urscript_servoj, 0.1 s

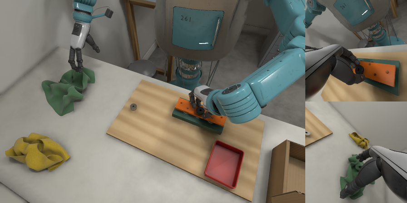R joints 45 94 -33 137 63 -70 61, 420 -373 129, 0 0 -100, 98 -18 0, 96, tips 15 -12 123, 21 106 124, 4 106 125. L joints 97 15 -93 55 127 -94 -103, 516 78 81, 0 -2 -100, 79 61 -1, 31, tips 15 -24 124, 21 -70 125, 4 -70 125. Torso joints 266. Base. Camera 852 29 592, -53 -19 -83, -27 96 -5
servoj([0.7925, 1.6399, -0.5774, 2.3826, 1.0933, -1.2135, 1.0591]) # right
rq_move(0) # right
set_thumb([0.015, -0.012, 0.123]) # right
set_index([0.021, 0.106, 0.124]) # right
set_middle([0.004, 0.106, 0.125]) # right
servoj([1.7012, 0.2587, -1.6194, 0.9563, 2.2214, -1.6415, -1.7922]) # left
rq_move(171) # left
set_thumb([0.015, -0.024, 0.124]) # left
set_index([0.021, -0.070, 0.125]) # left
set_middle([0.004, -0.070, 0.125]) # left
set_torso([0.266])
set_base([0.000, 0.000, 0.0000])

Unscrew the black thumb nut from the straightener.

servoj([0.7951, 1.6405, -0.5746, 2.3844, 1.0972, -1.2158, 1.0591]) # right
servoj([1.7223, 0.1005, -1.6770, 0.7528, 2.1863, -1.8503, -2.1127]) # left
set_torso([0.265])
set_base([0.000, 0.000, -0.0001])
